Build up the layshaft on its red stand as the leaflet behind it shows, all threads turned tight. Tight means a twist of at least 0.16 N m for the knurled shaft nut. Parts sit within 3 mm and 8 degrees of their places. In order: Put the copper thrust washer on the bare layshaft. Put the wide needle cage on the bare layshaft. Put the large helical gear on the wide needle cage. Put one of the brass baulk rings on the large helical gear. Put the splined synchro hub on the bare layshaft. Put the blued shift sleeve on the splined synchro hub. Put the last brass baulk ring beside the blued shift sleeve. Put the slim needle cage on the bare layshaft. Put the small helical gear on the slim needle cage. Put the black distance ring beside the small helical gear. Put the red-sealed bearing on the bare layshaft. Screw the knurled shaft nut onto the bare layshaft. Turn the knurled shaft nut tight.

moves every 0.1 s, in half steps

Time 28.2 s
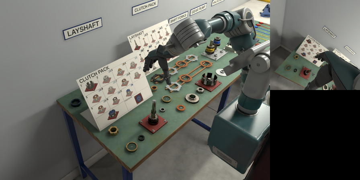C539 R518627428500600500433500574096t515488623i521606624m504606625r487607622l472604602e598592464

R501500498
B499498502
B498493508
B496485517
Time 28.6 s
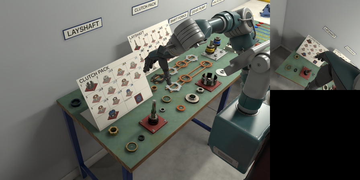C539 R519628427500600500432500573096t515488623i521606624m504606625r487607622l472604602e598592465

B494476526
R506498500 B493468534
B492462541
B490456547
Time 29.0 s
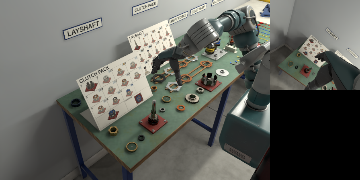C539 R528627425500600500424500565096t515488623i521606624m504606625r487607622l472604602e602592470

B489451553
B488447558
B488444561
B488441564
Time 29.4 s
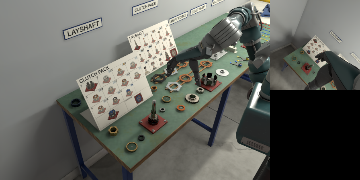C539 R544627423500600500414500551096t515488623i521606624m504606625r487607622l472604602e609592479

B488439565
B488439566
B488440565
B488442564
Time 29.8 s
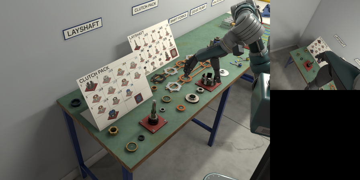C539 R562627425500600500406500534096t515488623i521606624m504606625r487607622l472604602e615592492

B489445561
B489448556
B490453551
B491458545
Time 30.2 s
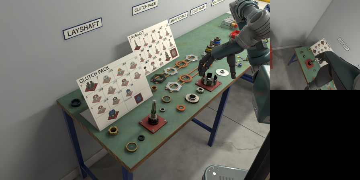C539 R576627429500600500402500518096t515488623i521606624m504606625r487607622l472604602e617592504

B492465539
B493472531
B495479523
B496487515
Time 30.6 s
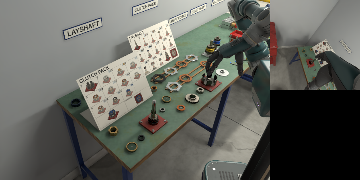C539 R583627432500600500400500509096t515488623i521606624m504606625r487607622l472604602e618592511

B498494507
hold
hold
hold
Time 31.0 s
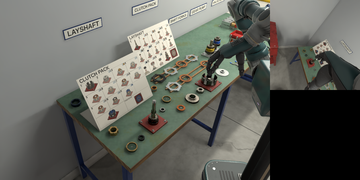C539 R584627431500600500400500509096t515488623i521606624m504606625r487607622l472604602e618592512

hold
hold
Ri499500500m500495500r500499500
Ri497500500m500471496r500482501l500495503
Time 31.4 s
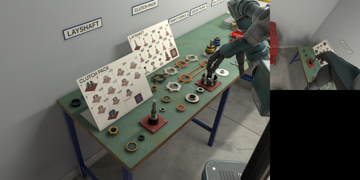C539 R584627432500600500400500509096t515488623i521606624m504603625r487606622l472604602e618592512

Ri495500500m501446477r501452490l503467506
Ri495500500m502447460r502437461l507440489
Rm502468455r502456449l507442460
Rr501482461l502470454
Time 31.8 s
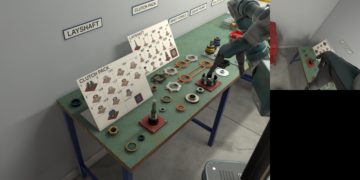C539 R584627432500600500400500509072t515488623i515605624m506544581r489541579l478539580e618592512

Rm500499489r501498480l500494469
Rm500499496l501501489
Rr500500495l501500496
Rr500500498
hold
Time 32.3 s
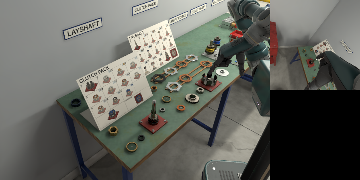C539 R584627432500600500400500509071t515488623i515605624m506543574r490540567l479539560e618592512

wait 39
R503502499i500498501
R499514508t500506502i500490502
R496530520t500511501
R488554538497498501500t500511501
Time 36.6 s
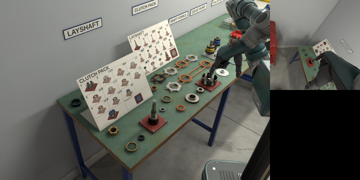C539 R583632434500600500400500508059t515496625i515596626m506543574r490540567l479539560e617593514

R483572553494494500500t500510500i500496500
R482582561489490501500t500504500i500496500
R481586563489490501500t500503500e476542593
R482586561487488500500t500505500i500497500r500500499e480548592
